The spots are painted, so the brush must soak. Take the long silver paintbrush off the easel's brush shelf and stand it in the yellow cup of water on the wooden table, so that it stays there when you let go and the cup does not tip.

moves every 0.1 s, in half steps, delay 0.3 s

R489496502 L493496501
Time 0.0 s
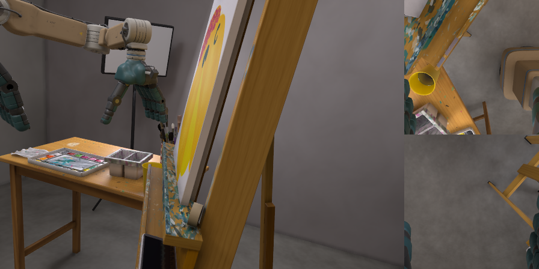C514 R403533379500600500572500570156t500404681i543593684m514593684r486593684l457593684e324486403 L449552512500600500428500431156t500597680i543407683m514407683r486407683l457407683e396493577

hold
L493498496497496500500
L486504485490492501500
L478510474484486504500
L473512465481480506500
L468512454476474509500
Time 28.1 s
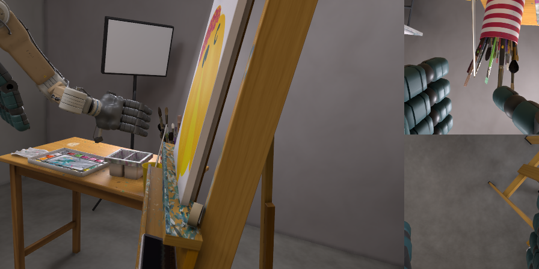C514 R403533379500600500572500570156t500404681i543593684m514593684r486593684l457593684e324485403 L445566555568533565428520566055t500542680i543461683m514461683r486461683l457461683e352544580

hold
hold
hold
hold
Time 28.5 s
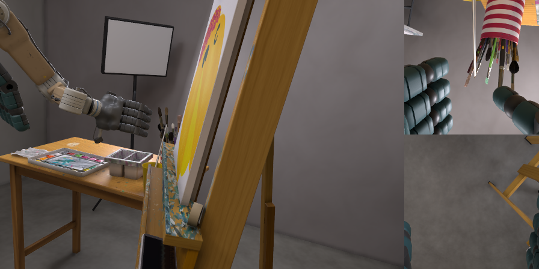C514 R403533379500600500572500570156t500404681i543593684m514593684r486593684l457593684e324485403 L446567555568533565428520566055t500542680i543461683m514461683r486461683l457461683e352544580

hold
hold
hold
hold
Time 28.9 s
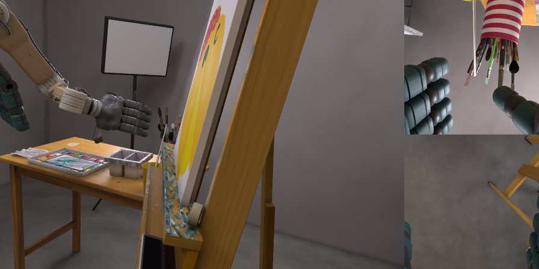C514 R403533379500600500572500570156t500404681i543593684m514593684r486593684l457593684e324485403 L446567555568533565428520566055t500542680i543461683m514461683r486461683l457461683e352544580

done
